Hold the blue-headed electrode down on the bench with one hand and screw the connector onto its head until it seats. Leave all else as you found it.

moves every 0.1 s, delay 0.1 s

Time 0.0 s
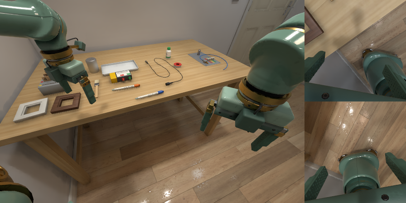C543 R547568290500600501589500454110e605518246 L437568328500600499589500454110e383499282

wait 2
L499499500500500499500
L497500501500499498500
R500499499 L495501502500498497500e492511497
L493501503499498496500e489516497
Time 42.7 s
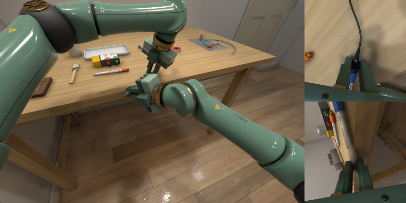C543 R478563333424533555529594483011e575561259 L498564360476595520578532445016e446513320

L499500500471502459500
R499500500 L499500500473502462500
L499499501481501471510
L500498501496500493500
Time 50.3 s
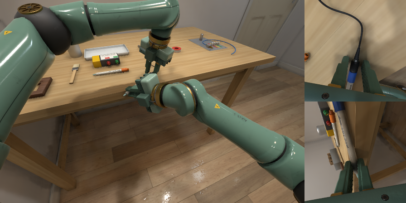C543 R478563333424533555529594483011e575561259 L498564360475595520577532445025e443515321

L499501499489501484484
R498500500 L498502500476501467500
L499501500471501459500
R500500500 L499501500473501462500
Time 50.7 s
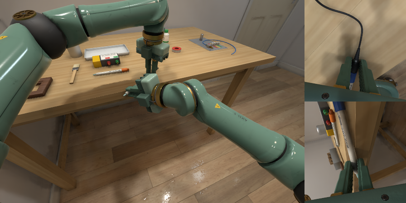C543 R478563333424534555529594483011e575561259 L498564360502600501581500442015e438517322

L499500500480501471510
L499499500496500493500
L499499500512500516506
L501500499524499533500
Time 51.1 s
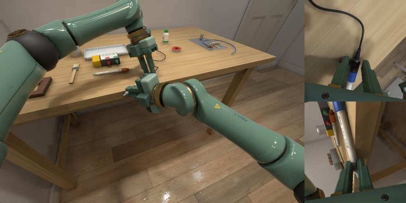C543 R478563333424534555529594483011e575561259 L498564360526595484577469444025e429526322

L501499499529499540500
L500498500527499537500
L500498500520499528493
L500500500504499506500
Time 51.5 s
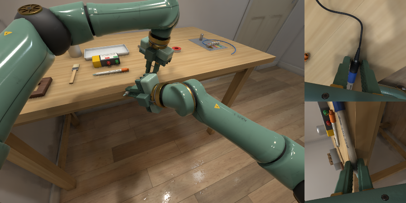C543 R478563333424533555529594483011e575561259 L498564360476595521577532445015e442515321

L500500499488500484492
L498501500477501467500
L499501500472502459500
L499500500473502461500
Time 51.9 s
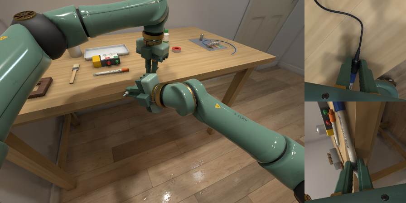C543 R478563333424534555529594483011e575561259 L498564360502600502582500442015e438517322

L499499501479501469500
L499499501489501482500
hold
hold
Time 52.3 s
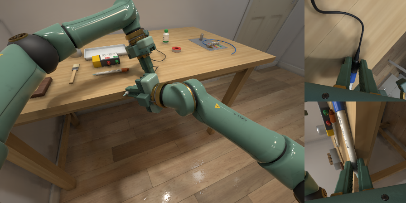C543 R478563333424534555529594483011e575561259 L498564360537590477573457447015e428528322

L499500500500500500500
L499500500501500501510
L499499500508500511500
L498500500516499523500
L500500500524499534500
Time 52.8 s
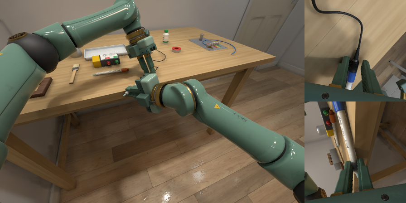C543 R478563333424534555529594483011e575561259 L498564360531593481575464445025e428526322

L501499499528499540500
L501498499527499537500
L500498500520499528489
L500499500504500506500
